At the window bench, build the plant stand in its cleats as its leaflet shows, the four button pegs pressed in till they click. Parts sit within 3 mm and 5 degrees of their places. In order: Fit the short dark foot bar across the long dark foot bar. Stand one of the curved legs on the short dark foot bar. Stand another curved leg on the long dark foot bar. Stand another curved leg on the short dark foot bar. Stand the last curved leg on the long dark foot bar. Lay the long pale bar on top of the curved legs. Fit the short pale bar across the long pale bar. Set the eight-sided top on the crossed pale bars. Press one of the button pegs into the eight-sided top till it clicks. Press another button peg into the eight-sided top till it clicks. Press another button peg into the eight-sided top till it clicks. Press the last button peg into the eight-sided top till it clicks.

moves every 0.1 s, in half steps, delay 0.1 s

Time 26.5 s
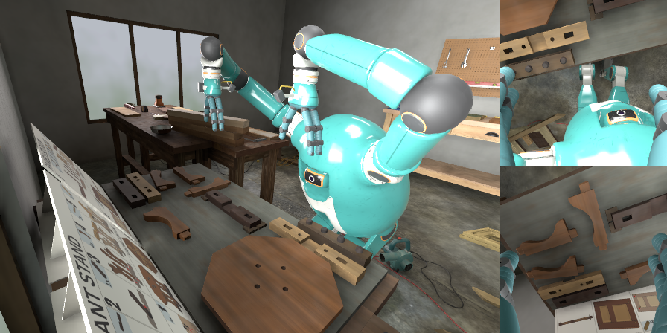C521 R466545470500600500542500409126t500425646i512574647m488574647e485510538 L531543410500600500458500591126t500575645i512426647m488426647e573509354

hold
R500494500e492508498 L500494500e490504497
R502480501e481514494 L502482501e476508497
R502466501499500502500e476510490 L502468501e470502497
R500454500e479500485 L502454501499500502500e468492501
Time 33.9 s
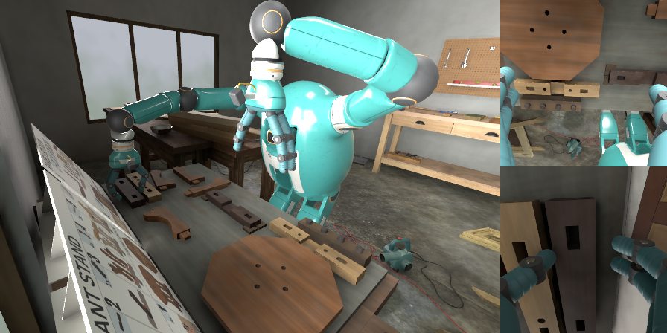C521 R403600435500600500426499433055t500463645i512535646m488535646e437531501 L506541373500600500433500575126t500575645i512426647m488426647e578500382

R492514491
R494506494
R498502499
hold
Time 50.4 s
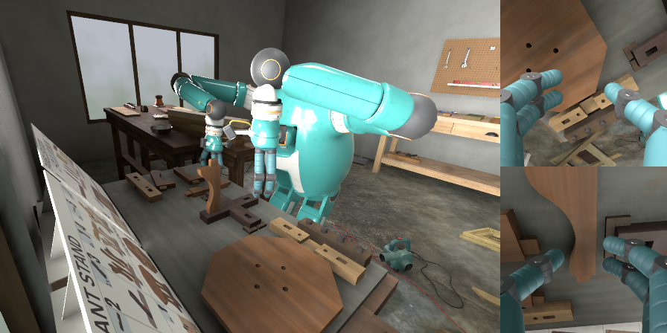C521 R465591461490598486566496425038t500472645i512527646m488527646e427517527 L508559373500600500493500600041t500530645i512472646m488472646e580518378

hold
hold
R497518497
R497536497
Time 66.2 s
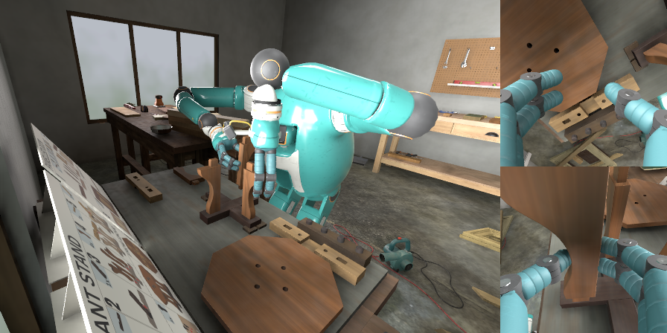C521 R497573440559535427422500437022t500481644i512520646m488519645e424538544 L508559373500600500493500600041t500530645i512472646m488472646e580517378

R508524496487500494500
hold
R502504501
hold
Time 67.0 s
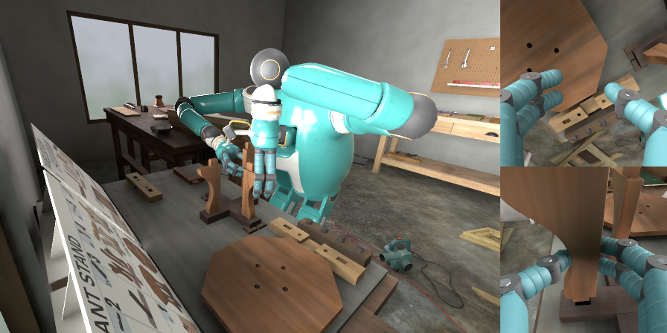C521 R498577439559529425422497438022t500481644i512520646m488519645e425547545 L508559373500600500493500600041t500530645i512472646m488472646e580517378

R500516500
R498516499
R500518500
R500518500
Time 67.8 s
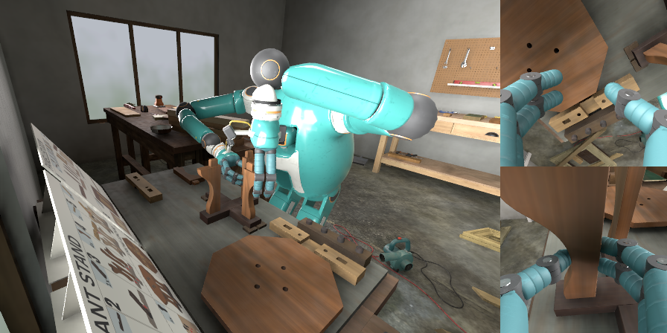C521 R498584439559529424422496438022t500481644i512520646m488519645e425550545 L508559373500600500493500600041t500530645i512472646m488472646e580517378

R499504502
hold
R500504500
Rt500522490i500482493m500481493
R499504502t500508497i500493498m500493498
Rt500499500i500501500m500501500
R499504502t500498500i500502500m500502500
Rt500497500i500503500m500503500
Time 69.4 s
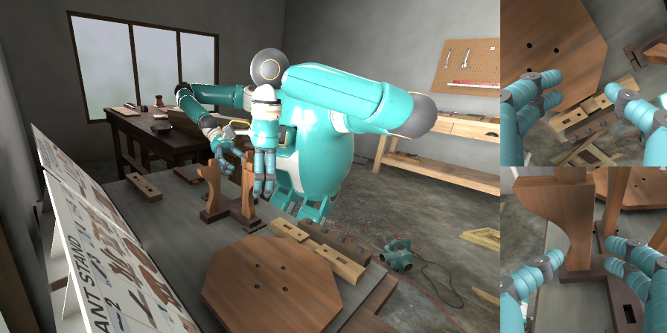C521 R489576448549555433421495438040t500471645i512528646m488529647e424523549 L508559373500600500493500600041t500530645i512472646m488472646e580517378

R445476542543500536500
R437486549543500536500
R424492556545500537500
R414500561544500534500
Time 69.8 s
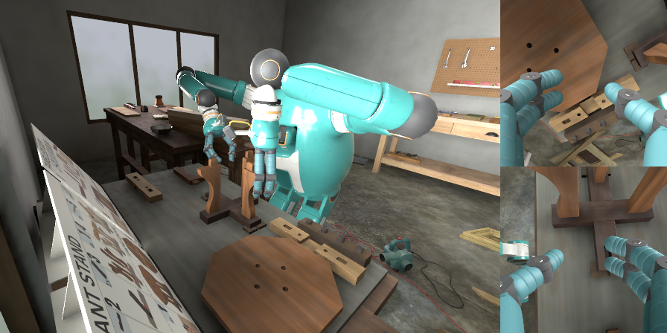C521 R474573459529585456423494437040t500471645i512528646m488529647e426509551 L508559373500600500493500600041t500530645i512472646m488472646e580517378

R409508564542500532500e509470511
R406516565539500531500e506480514
R406522567533500527500e505492518
R406532567528500523500e502502526
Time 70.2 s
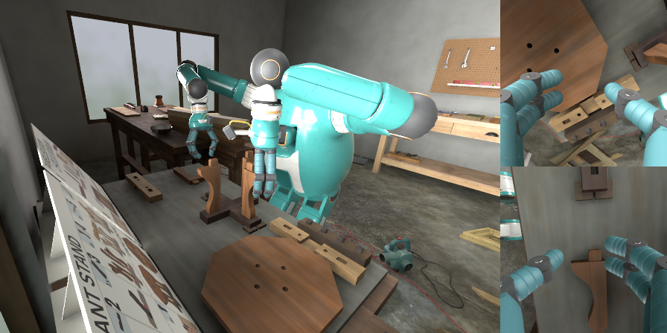C521 R454576475509598483424495435040t500471645i512528646m488529647e428505555 L508559373500600500493500600041t500530645i512472646m488472646e580518378

R407542563521500519500e502510528
R414556561519500514500e499518529
R438558546512500510500
R465554525506500506500
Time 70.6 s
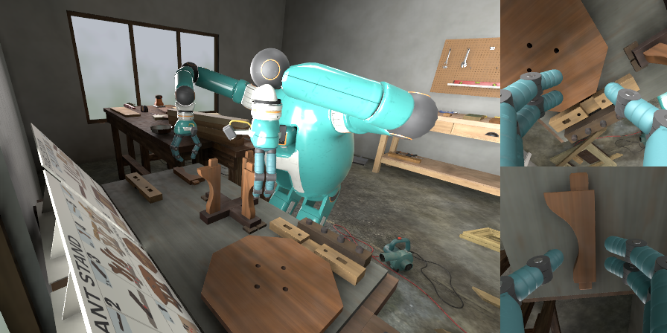C521 R436587488498600496424496435040t500471645i512528646m488529647e428508561 L508559373500600500493500600041t500530645i512472646m488472646e580517378

R486536510
R497514501
hold
hold
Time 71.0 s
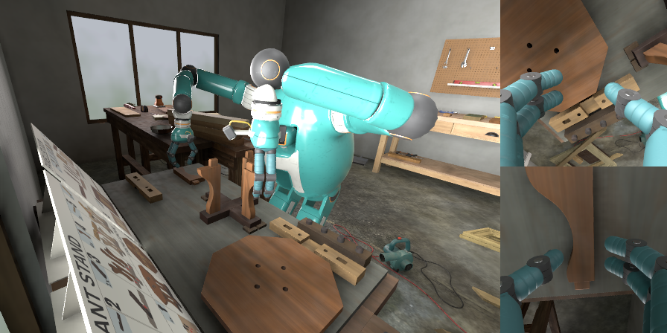C521 R434591489497600497425496434040t500471645i512528646m488529647e427510561 L508559373500600500493500600041t500530645i512472646m488472646e580517378

R501524498
R499546497
R498544499
R500532500
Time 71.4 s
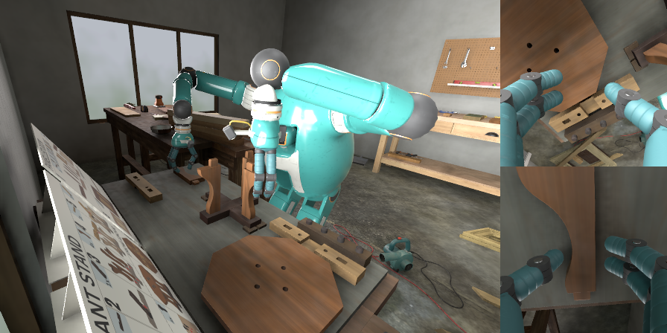C521 R434599489497600497425496434040t500471645i512528646m488529647e426513559 L508559373500600500493500600041t500530645i512472646m488472646e580517378

R501526498
R501524498
hold
R499504502
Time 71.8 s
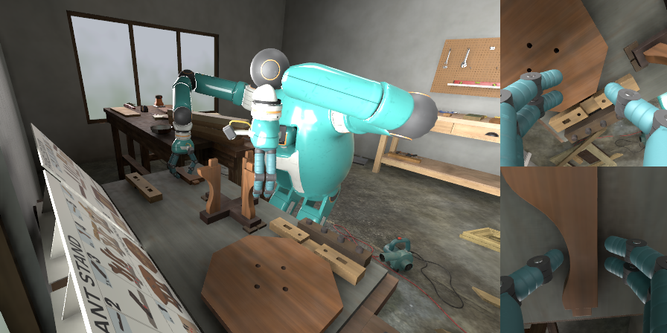C521 R434603488497600497425496434040t500471645i512528646m488529647e426515558 L508559373500600500493500600041t500530645i512472646m488472646e580517378

hold
hold
Rt500503501i500497501m500495500 Lt500498500i500502500m500502500
Rt500511501i500489501m500488500 Lt500494499i500504500m500504500
Rt500511500i500488500m500488500 Lt500498500i500502500m500502500
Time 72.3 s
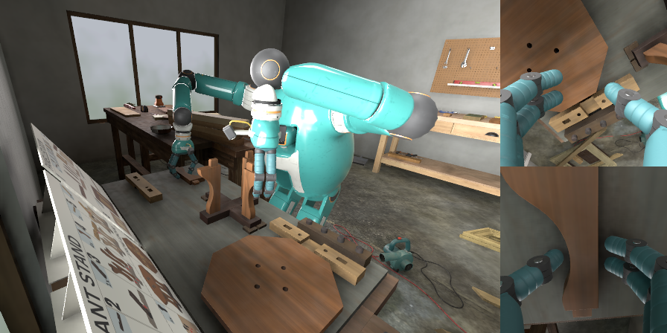C521 R434603489497600497425496434038t500472645i512527647m488527647e426515558 L508559373500600500493500600039t500529645i512472646m488472646e580517378

Rt500504499i500497499m500497499 Lt500493498i500505499m500505499
Rt500513494i500490496m500489496 Lt500501500i500500501m500500501
Rt500525487i500482492m500480491
R500496500t500532483i500475490m500474489 L499498504502498501500i500498501m500498501
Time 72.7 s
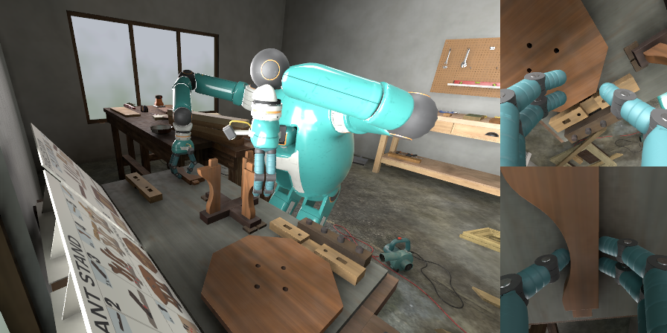C521 R434603489497600497425496434024t500480645i512520646m488520646e426515558 L508559373500600500493500600032t500524644i512475646m488475646e580517378

R501470498499498497500i500476490 L489490528505486504500t500502501i500499500
R501442498497494491500i500475490m500474489e507470517 L478478556506474508500
R502424492495484475500 L471468581509464511500
R507418483492474460500 L466462596513458512500
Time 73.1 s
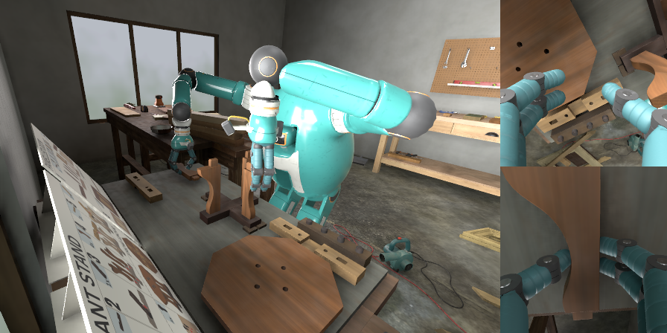C521 R434595488502600496427499432022t500481644i512520646m488519646e427510561 L504556382495600503479496598036t500527645i512474647m488474647e578516378

R516422467485468454500 L462460601515456513500
R524434455481468452500 L462462601515456511500
R532446445481470452500 L462462601518456510500
R536454438477470451500 L464462604518456510500e465476510
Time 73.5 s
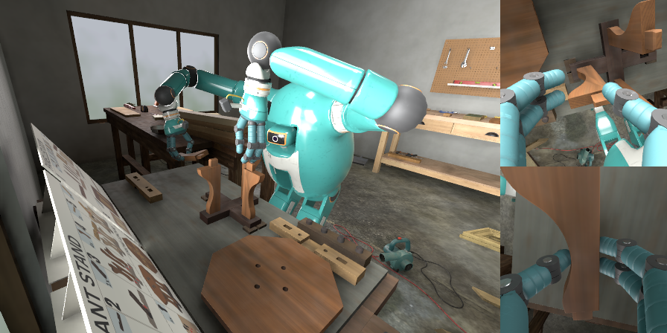C521 R439579480538592490447513416022t500481644i512519646m488519646e426512557 L495547404484598510450483585036t500527645i512474647m488474647e571513379

R540462433474472454500 L464464602520456508500
R542468431472474454500 L462466603522456509500
R544476432471476453500 L460472603525454508500
R540478433467478456500 L460474603525454506500
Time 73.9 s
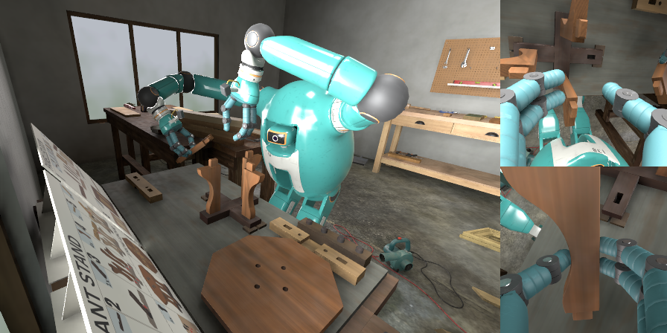C521 R449570466570570486470510405022t500481644i512519646m488519646e424521544 L486539427472594517427468560036t500527645i512474647m488474647e561508382

R534482444471484464500 L458484602529452507500
R524486462479490473500e501554465 L456498595531450508500
R512492481490494486500e501538484 L465514567526460504500
R504498495 L477524535518474502500e484510503
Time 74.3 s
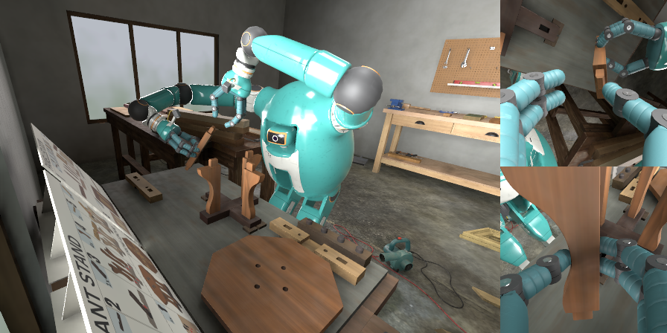C521 R456566455586547484482498402022t500481644i512519646m488519646e424532536 L477537449460588525414455523036t500527645i512474647m488474647e551507386

L488518513512488502500e498506499
R502500501500502500500 L497506501504496501500
R500500500
L500500500
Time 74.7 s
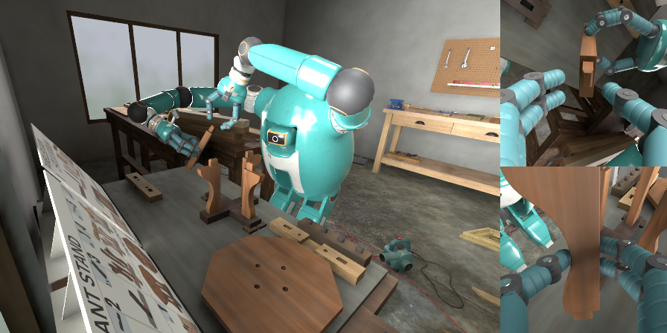C521 R456566455587547483482498402022t500481644i512519646m488519646e424532536 L474540451458586527412453512036t500527645i512474647m488474647e551508386

L497502501
L489512501501500503500
L480522502501500504500
L479530508499500504500
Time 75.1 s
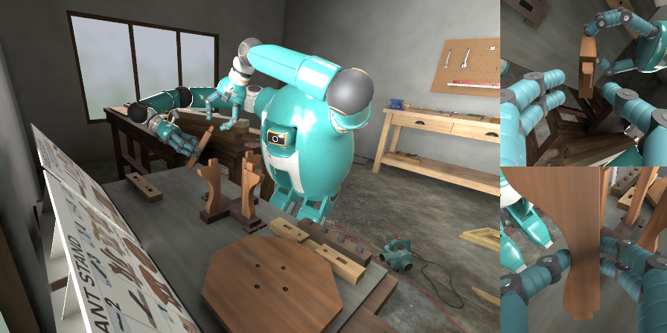C521 R456566455587547483482498402022t500481644i512519646m488519646e424532536 L473541452457586527413452512036t500527645i512474647m488474647e550509386

L480534511
L482536511
L482532509
L487526509
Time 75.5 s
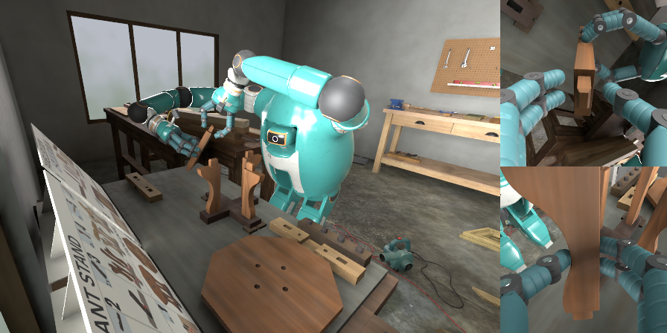C521 R456566455587547483482498402022t500481644i512519646m488519646e424532536 L468549454456585527414451512036t500527645i512474647m488474647e546513387

L490520505
L494510505
hold
L500500500
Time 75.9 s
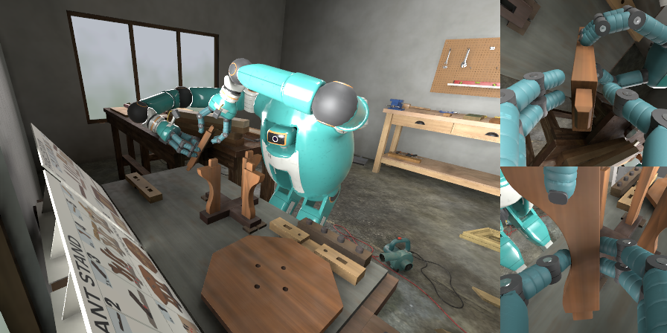C521 R456566455587547483482498402022t500481644i512519646m488519646e424532536 L466552455456585527414451512036t500527645i512474647m488474647e544514388

hold
Lt500496500i500505500m500505500
Lt500488500i500512500m500512500
Lt500497499i500503499m500503499
Lt500486495i500511496m500512496
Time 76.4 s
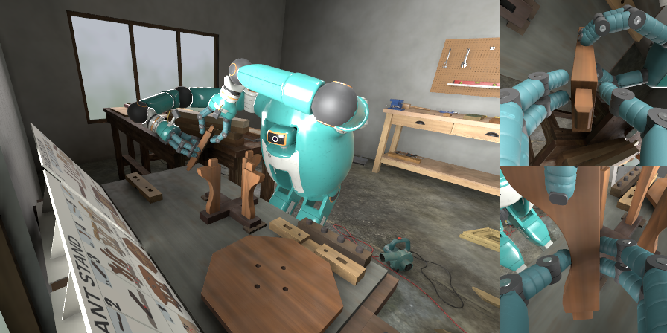C521 R456566455587547483482498402022t500481644i512519646m488519646e424532536 L466552455456585527414451512022t500520645i512481647m488481647e544514388

Lt500495500i500505500m500505500
Lt500489497i500509498m500509498
Lt500480491i500517494m500517494
L500500500t500471483i500524488m500524488
Lt500474486i500522490m500522490
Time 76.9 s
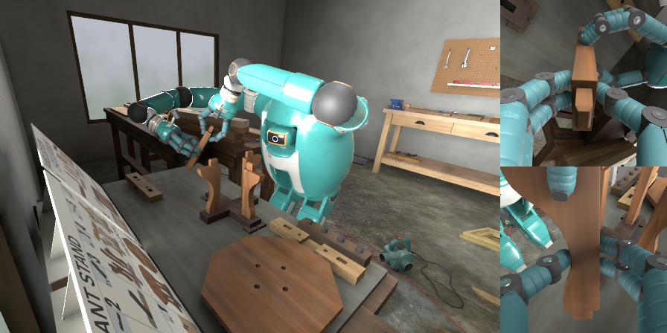C521 R456566455587547483482498402022t500481644i512519646m488519646e424532536 L467552455456585527414451512014t500516644i512484646m488484646e544514388

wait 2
Rt500516494i500487496m500486495 Lt500475487i500521491
Rt500501500i500499500m500499500
Rt500499500i500501500m500501500
R498500499t500498500i500503500m500503500
Rt500497500i500503500m500503500
R495496503t500493500i500507500m500507500 L501500498502498501500
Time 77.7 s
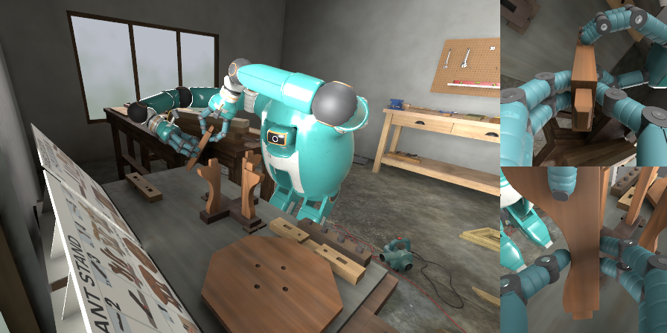C521 R456566454587547483482498402027t500478645i512522646m488522646e424532536 L466552455456586527414451512013t500515644i512484646m488485646e544514388

R473484506t500492500i500507500m500507500 L505500491505486491500
R451472510499498502500 L510500482508470480500
R448462511503500516500 L514502475511458470500
R459454512507500531500t500499501 L518504470513450466500
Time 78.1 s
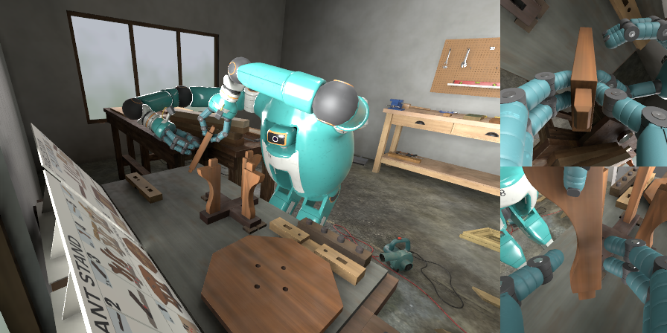C521 R448562456586549483482498402041t500470645i512529647m488529646e424528536 L468553452461589525408460496013t500515644i512484646m488485646e545513388

R472450516509500545500 L521506467511446466500t500476488m500521491
R480452523509500551500 L520510469509444465500
R487456527511500552500 L514520475506444466500
R492458531511502552500 L508528481504446468500
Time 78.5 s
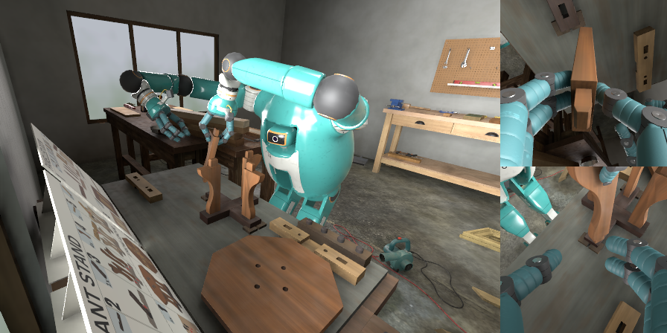C521 R442552460564576487483498402043t500470646i512529647m488529646e425514539 L473555445476595519411487455014t500515644i512484646m488485646e544510389

R496462534511502552500 L503530490503460478500
R499464537511500554500 L501526496500478487500
R500468540511500552500 L503516499499492496500
R500472540512500550500 L500504500500498500500
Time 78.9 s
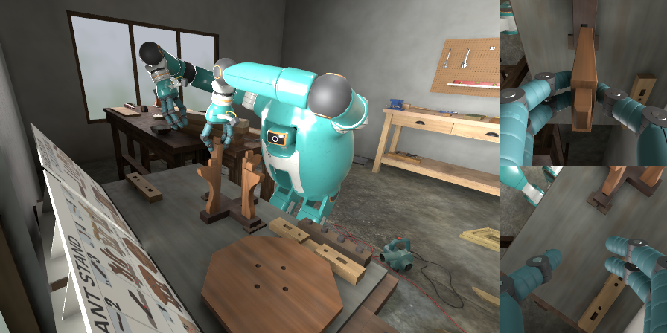C521 R440544468529596494482499402043t500470646i512529647m488529646e428502545 L474561443486598516425500434014t500515644i512484646m488485646e541511390

R499480531510500543500
R497486522507500531500e510474507
R498494512503500516500e506484506
hold
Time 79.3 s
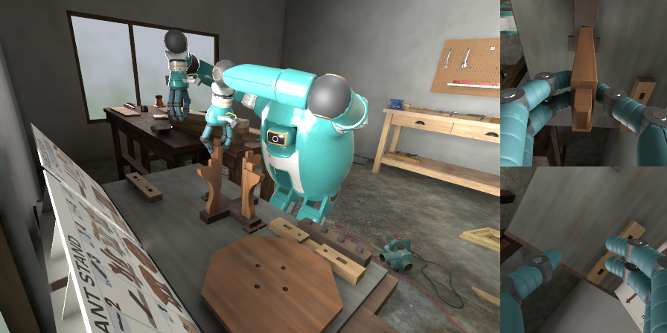C521 R439540475500600500482500402043t500470646i512529647m488529646e430497547 L474561443486598516425500434014t500515644i512484646m488485646e541511390

hold
hold
hold
hold
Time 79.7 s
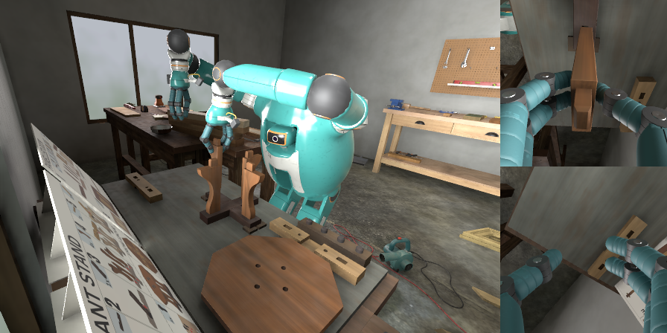C521 R439540475500600500482500402043t500470646i512529647m488529646e430497547 L474561443486598516425500434014t500515644i512484646m488485646e541511390

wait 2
L501506498501502496500
L499514497504504495500
L499516497
L498516499
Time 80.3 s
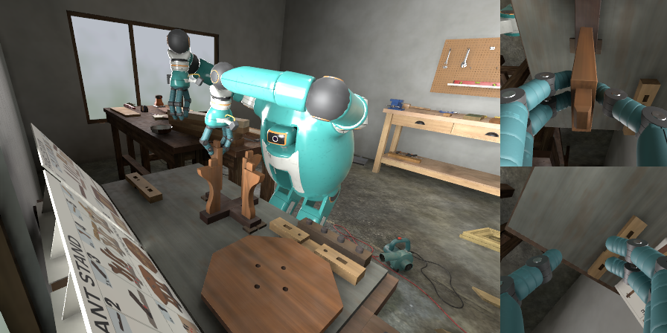C521 R439540475500600500482500402043t500470646i512529647m488529646e430497547 L474564443489598518424503436014t500515644i512484646m488485646e541513390

L500516500
L500518500
L500518500
L500516500
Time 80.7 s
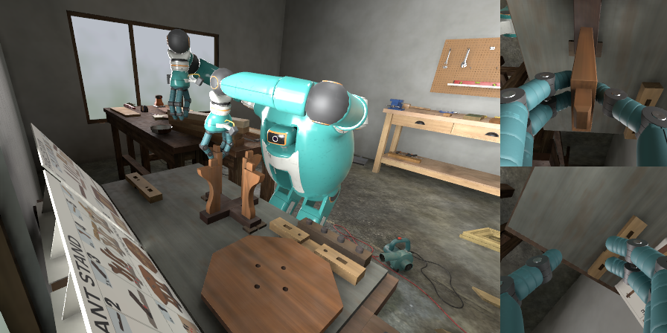C521 R439540475500600500482500402043t500470646i512529647m488529646e430497547 L474568443489598518424503436013t500515644i512484646m488485646e541515390

L500514500
L500512500
hold
R501502498
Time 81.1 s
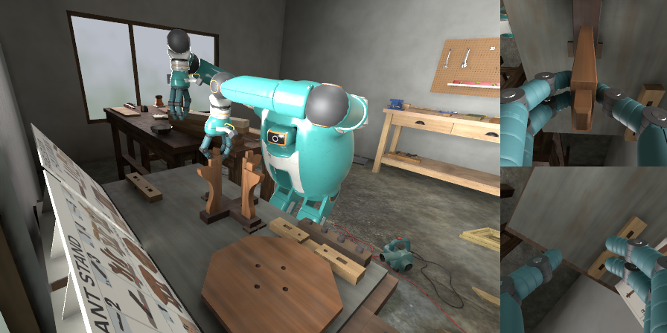C521 R439540475500600500482500402043t500470646i512529647m488529646e430497547 L473569443488598518424502436013t500515644i512484646m488485646e541516389

hold
hold
L501502498502500501500
L501498498e508494496
